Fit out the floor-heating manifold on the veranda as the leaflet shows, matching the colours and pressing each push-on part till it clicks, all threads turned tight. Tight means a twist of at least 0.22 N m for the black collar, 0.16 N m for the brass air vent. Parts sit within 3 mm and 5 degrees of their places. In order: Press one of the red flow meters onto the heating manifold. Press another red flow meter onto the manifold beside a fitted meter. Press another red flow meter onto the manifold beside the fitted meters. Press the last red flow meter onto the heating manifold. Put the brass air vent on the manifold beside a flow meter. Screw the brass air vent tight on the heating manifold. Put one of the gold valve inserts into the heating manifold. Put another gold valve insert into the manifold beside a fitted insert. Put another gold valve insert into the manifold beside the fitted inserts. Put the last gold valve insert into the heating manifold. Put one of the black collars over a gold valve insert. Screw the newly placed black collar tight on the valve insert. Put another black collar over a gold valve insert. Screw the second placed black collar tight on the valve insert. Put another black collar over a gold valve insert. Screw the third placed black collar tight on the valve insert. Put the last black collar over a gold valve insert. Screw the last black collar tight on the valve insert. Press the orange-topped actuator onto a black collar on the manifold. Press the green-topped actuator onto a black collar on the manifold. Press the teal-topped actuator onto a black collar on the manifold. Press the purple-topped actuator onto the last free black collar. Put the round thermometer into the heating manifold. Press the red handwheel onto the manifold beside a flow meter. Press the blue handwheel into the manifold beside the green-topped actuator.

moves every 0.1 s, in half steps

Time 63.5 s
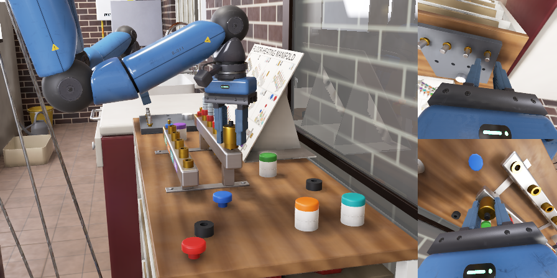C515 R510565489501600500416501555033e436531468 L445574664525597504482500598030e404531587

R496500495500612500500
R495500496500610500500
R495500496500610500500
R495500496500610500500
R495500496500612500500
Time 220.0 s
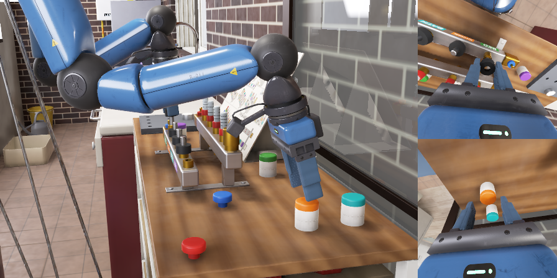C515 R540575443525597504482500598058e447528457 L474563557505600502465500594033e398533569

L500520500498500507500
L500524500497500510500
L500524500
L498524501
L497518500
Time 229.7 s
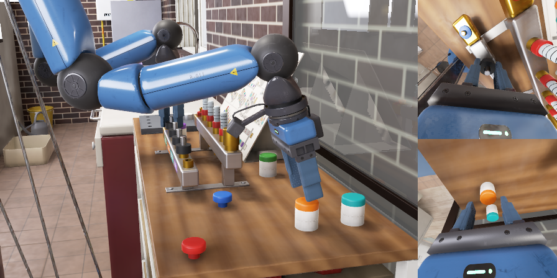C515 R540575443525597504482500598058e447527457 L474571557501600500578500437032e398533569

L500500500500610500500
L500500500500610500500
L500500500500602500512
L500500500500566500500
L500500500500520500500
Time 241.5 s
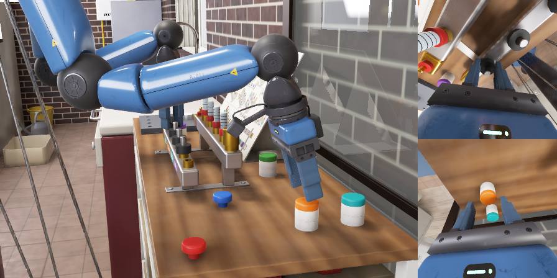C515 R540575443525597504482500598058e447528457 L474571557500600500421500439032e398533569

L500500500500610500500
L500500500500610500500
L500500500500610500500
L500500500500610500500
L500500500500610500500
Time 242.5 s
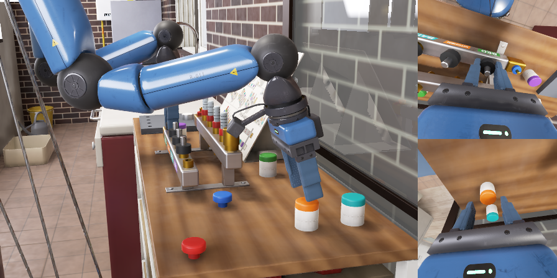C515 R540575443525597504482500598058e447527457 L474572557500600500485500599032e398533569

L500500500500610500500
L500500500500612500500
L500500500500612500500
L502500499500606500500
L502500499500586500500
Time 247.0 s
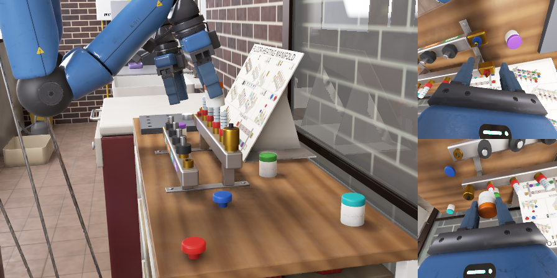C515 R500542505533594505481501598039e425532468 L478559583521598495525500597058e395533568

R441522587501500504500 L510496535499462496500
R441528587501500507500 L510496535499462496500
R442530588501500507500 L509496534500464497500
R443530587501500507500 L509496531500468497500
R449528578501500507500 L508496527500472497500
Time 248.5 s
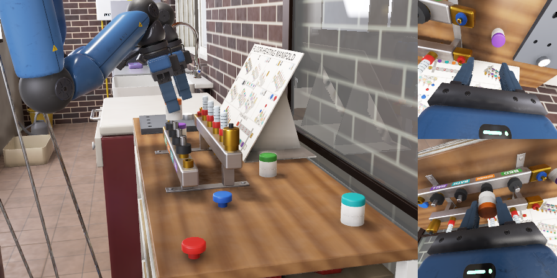C515 R477556539526596504483500598039e424532474 L482558596525597505482500598058e398533569

R501504502
R501508502
R501512502
R500514500
R500516500
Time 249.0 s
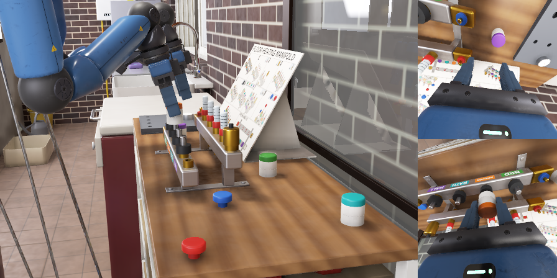C515 R478559539526596504483500598039e424532473 L482558596525597505482500598058e398533569

R499516498
R499514498
R500512500
hold
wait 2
R500508500
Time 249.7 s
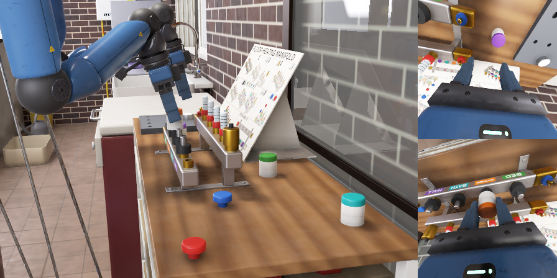C515 R478562539526596504483500598039e423532472 L482558595525597505482500598058e398533569

R500514500
R500520500
R500526500
hold
hold
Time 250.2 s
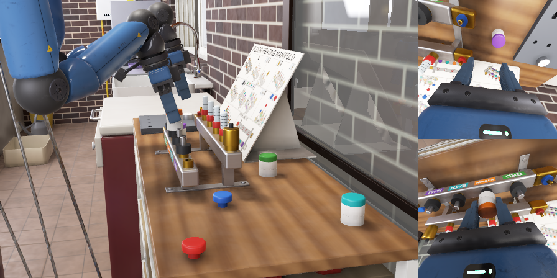C515 R478563539527596505483500599039e423532472 L481558595525597505482500598058e398533569

hold
hold
R500518500
R500510500
R500504500
R500498500500498503500
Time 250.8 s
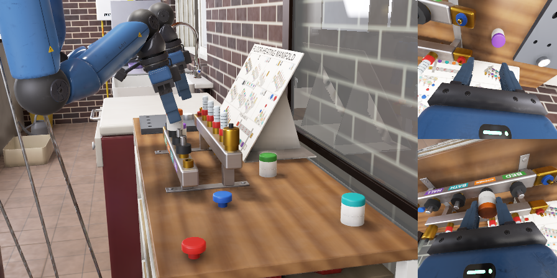C515 R478563539527596505483500599039e423532472 L482558595525597505482500598058e398533569

R500496500
hold
hold
R499498498500500500500
hold
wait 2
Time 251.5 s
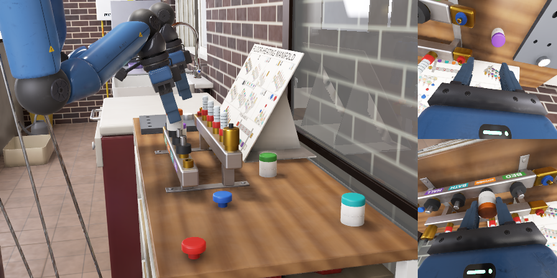C515 R478563539526596505482500598039e423532472 L482558596525597505482500598058e398533569

hold
hold
hold
hold
R499500498500500500515
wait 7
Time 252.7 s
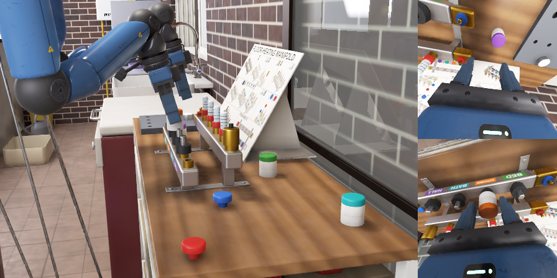C515 R477563539526596505482500598054e423532471 L482558595525597505482500598058e398533569

R500474500
R502450499
R505444496
R510450490500498497500 L502498496
R523460474501498494500 L512488480500506500500
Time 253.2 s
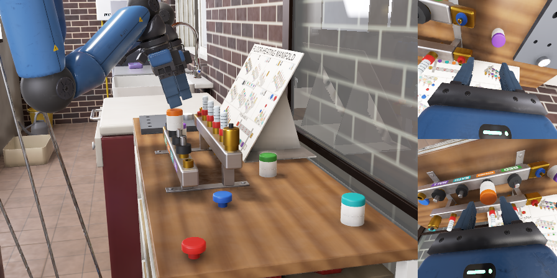C515 R479552538527596505482500598054e425532474 L482558595525597505482500598058e398533569

R539472459501498494500 L525476458500516500500
R554484443 L539466437500524500500
R567492430498500501504 L553460421500530500500
R574496425500502503500 L555460414500534500500
R574496425500504503500 L555466414499534498500
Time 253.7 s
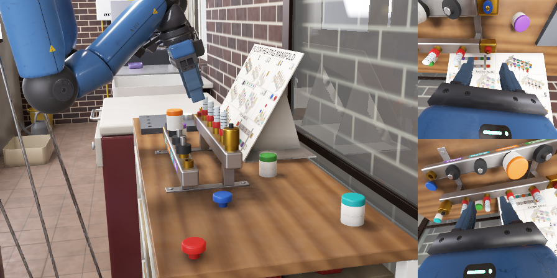C515 R494547522528596506481499598054e427532472 L493549578526597499505499600058e409532570

R573498428 L558482415499532498500
R573500428498502501500 L558496415500532500500
R573506428 L561506412498532501500
R573512428498502501500 L563516411497532500500
R570522428 L558528412499534498500
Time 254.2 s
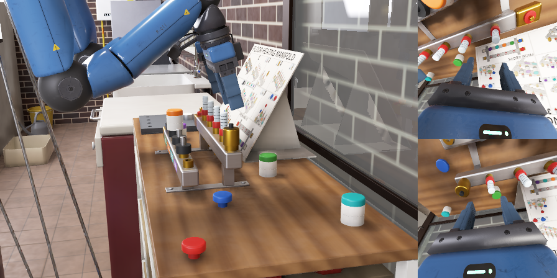C515 R514548502526596505483500599058e435531471 L509548554524597491535500594058e425528566

R566530426 L553536411500534500500
R564534425 L549544414500532500500
R561534425500498500500 L546550416499532498500
R562534427 L545554417499532498500
R562536427 L547556420499532498500
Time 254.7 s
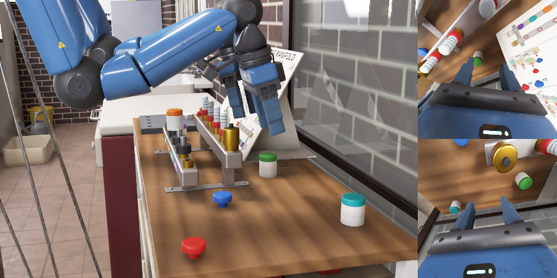C515 R532558481525597505482499598058e443529467 L523561530520597484562500578058e436523559

R565538427 L545554427499528498500
R564538430 L539550439499524498500
R563536428 L526542462499516498500
R563536428 L512534480499508498500
R561534432 L504522495
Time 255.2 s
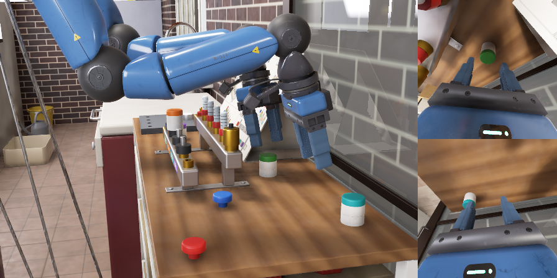C515 R550568460525597505482499598058e456524461 L532574515517597481576500565058e446517553

R558532437 L501510502
R548526448
R536520462
R521510481
R506502495
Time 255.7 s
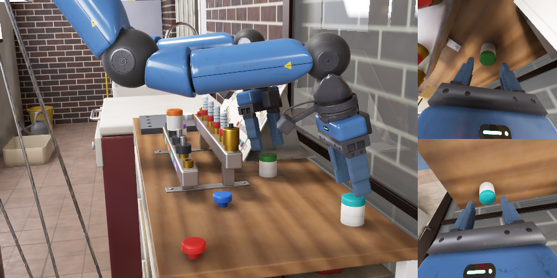C515 R561575448525597505482499598058e467518456 L532575515517597480576500565058e446517553

hold
hold
hold
hold
hold
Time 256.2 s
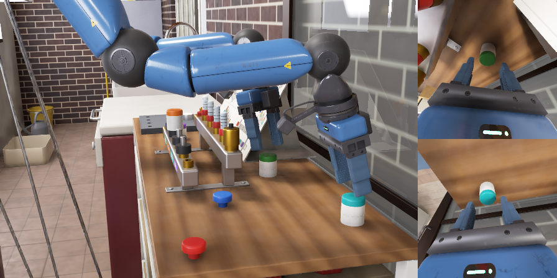C515 R561575448526597505482500598058e467518456 L532575515517597480576500565058e446517553

hold
L499520498
L499540498
L498544501
L500536500500500500460
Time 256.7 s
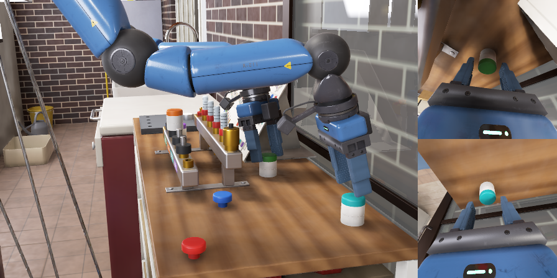C515 R561575448526597505482500598058e467518456 L532583515517597480576500565058e446517552

L500524500501500502460
L498514501500500500460
L498506501
L498502501500500500460
L500498500500500500460
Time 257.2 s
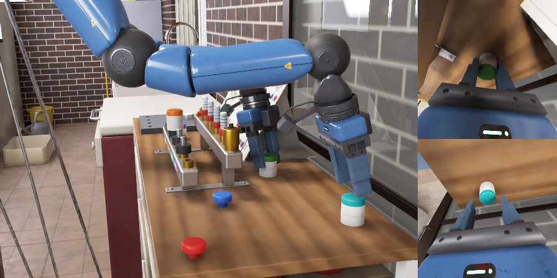C515 R561575448526597505482500598058e467518456 L532586515517597480576500565039e447516552

hold
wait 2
L497474502
L492448506501498502500
L479428519501496502500
L468416530500494500500
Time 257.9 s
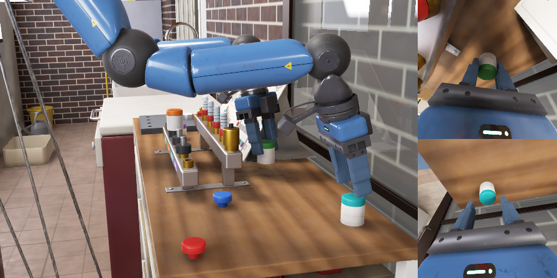C515 R561575448526597505482500598058e467518456 L530576517517597481575500566039e444518554

L457412539499490498500
L450414544499490498500
L447420546497490500500
L446424547496488498500
L437428546498488497500
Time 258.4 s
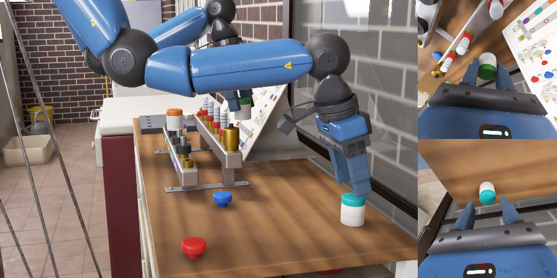C515 R561575448526597505482500598058e467518456 L517553529521596481568500573039e432525560

L430436544498488497500
L429452540496488498500
L429470540496490498500
L424490546499488498500
L418508551500488500500
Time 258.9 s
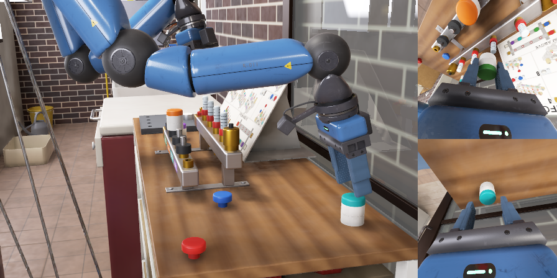C515 R561575448526597505482500598058e467518456 L497542541526595481560500580039e417531565

L416526555502488503500
L419538555505488506500
L428544551505490509500
L440546544503490508500
L459540529504494505500
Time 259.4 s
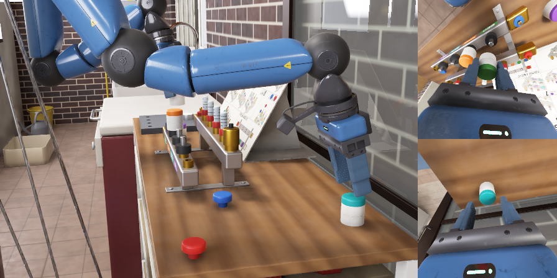C515 R561575448526597505482500598058e467518456 L477552555523596486551500586039e393533569

L478530514502496503500
L494518505
L498510501
L500504500
hold
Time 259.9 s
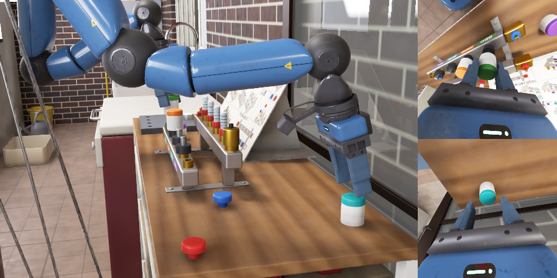C515 R561575448526597505482500598058e467518456 L474557557522597487549500587039e388532570

hold
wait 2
L500502500
L498506501499500498500
L498512501
L498516501
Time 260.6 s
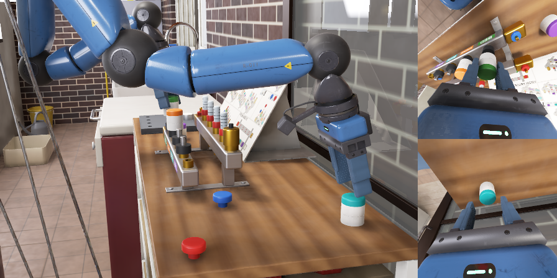C515 R561575448526597505482500598058e467518456 L474558558523597487549500587039e387532570

L498516501
L500516500
L500516500
L500512500
hold
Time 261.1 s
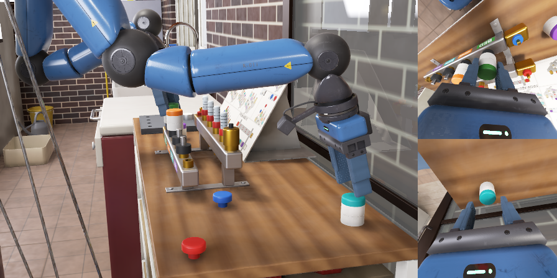C515 R561575448526597505482500598058e467518456 L474563558523596487549500587039e385532570

hold
L499508498
L499512498
L498518501
L498522501
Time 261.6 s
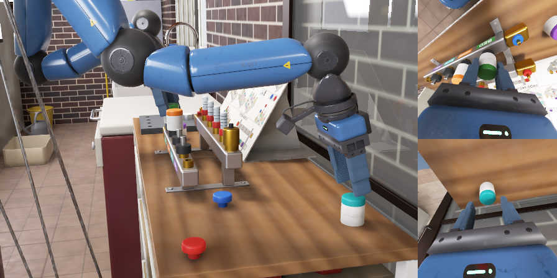C515 R560575448526596505482500598058e467518456 L474563558524596487549500587039e385532570

L498524501
hold
hold
L500526500
L500530500
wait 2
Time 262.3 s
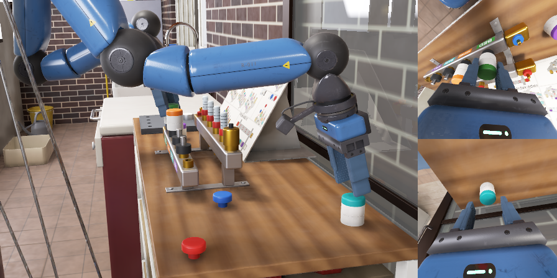C515 R560575448526596505482500598058e467518456 L474563558524596487549500587039e385532570

hold
L498520501
L498512501
L497504500
L497498500
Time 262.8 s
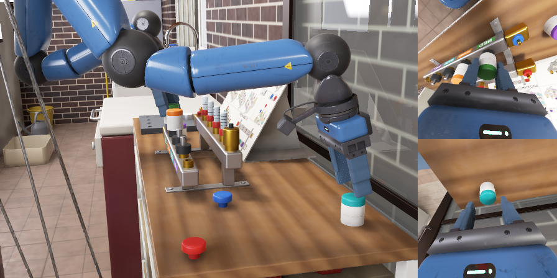C515 R561575448526597505482500598058e467518456 L474563558524596487549500587039e384532570

L497496500
hold
L497496500501500502500
hold
hold
L499498498500500500500
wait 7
R500502500 L499498498500500500515
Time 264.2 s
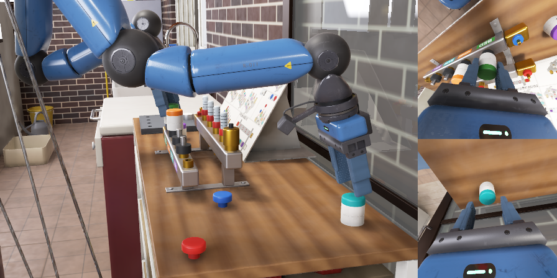C515 R561575448526597505482500598058e467518456 L474563558524596487549500587039e385532570

R500520500
R500540503
R498542501
R500536500500500500460 L500500500
R500524500500500500460
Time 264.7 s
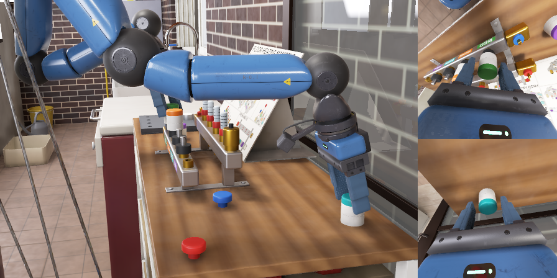C515 R561584448525597505482499598058e467517456 L474563557524596487549500587054e385532570

R500514500500500500460
hold
hold
R500500500499500498460
R500500500500500500490
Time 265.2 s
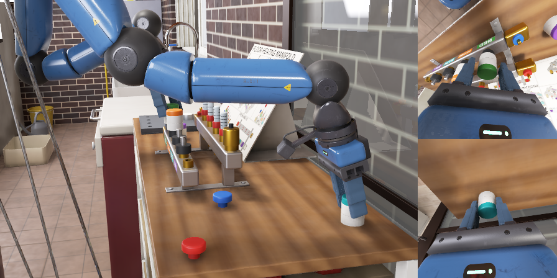C515 R561585448526597505482500598039e467517456 L474563557524596487549500587054e385532570

R500500500500500500490
R500500500500500500490
hold
hold
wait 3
R497482502 L496478501501500502500
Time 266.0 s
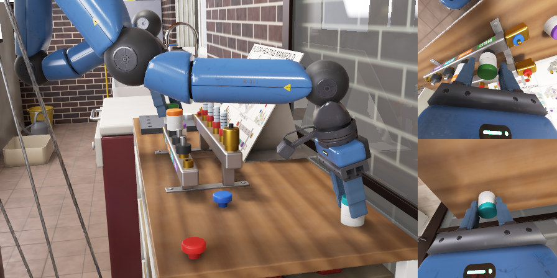C515 R561585448525597505482500598039e468517456 L474562557523596487549500587054e385532570

R490464510 L491456502
R476452524 L488446507500496500500
R458450540499498498500 L487450515500492500500
R445446553 L491464527500488500500
R438446561500500497500 L498482540500484500504
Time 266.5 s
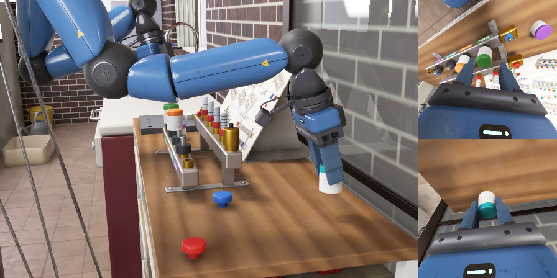C515 R553573456527596504482501598039e458523460 L472551561524596489544500590054e387532569

R437448562 L506502556498476501500
R437450562502500499500 L511516573500468500500
R438450563502500499500 L515532577501466502500
R438450563502500499500 L513546576501466502500
R438450563502498499500 L509554574502464499500
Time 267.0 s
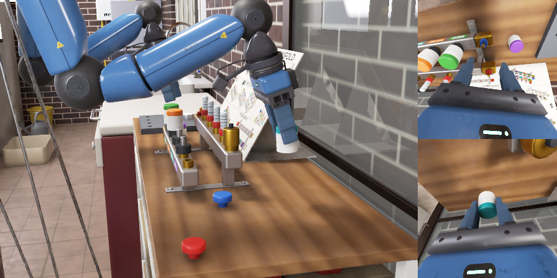C515 R534558475529596505482500598039e443529465 L475558581525597496514500599058e388532567

R437450562500498497500 L505558575502464499500
R437450562500500497500 L504560573500466500500
R435452563502500499500 L504558570500468500500
R432458563502500499500 L504550558503472500500
R429464562502498499500 L503538543503480500500
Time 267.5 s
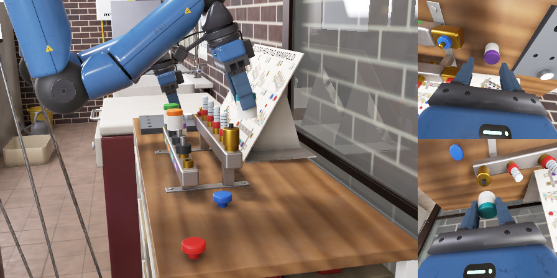C515 R516545492532595506482500598039e433531468 L476573599525597504485500599058e389532565

R425472560502498499500 L502520522502490499500
R423482557
R421498559 L497500500
R423514560 L500498500500500500500
R425528560499500506500 L500500500
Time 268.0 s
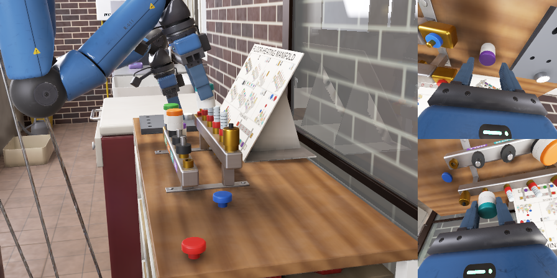C515 R495544508532595506481500598039e423532467 L476575601526597505483500598058e390532565

R430538560499502508500
R439544555499502508500 L500500500
R448542548499500508500
R466536531501500507500
R482528516
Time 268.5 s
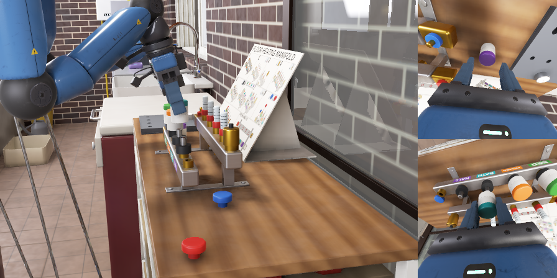C515 R481555520525597504482500598039e418533464 L476575601526597504483500598058e390532565

R494518505
R498510501
hold
hold
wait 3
R500504500
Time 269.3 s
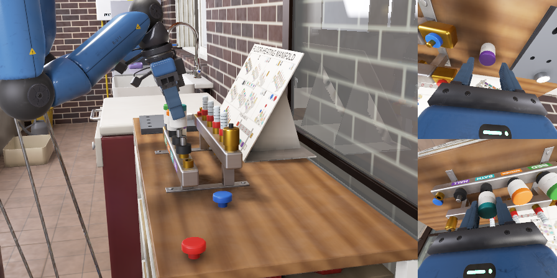C515 R481557521525597505482500598039e418533463 L476575601526597504483500598058e390532565

R500508500
R500510500
R500514500
R499516498
R499516498
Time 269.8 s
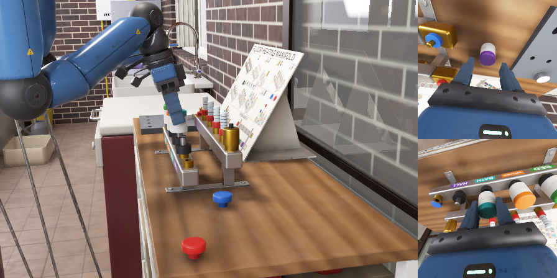C515 R481560520525597504482500598039e417533462 L476575601526597504483500598058e390532565

R500514500
R500512500
R500508500
hold
hold
R500510500
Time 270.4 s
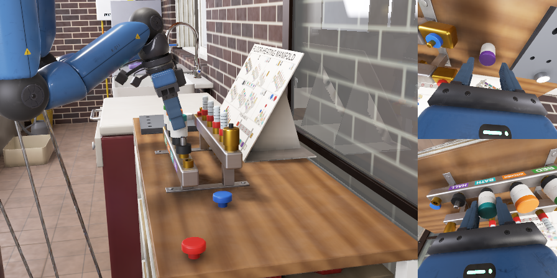C515 R481562520526597505482500598039e416533461 L476575601526597504483500598058e390532565

R500518500
R500526500
R499534498
R499534498
R500534500
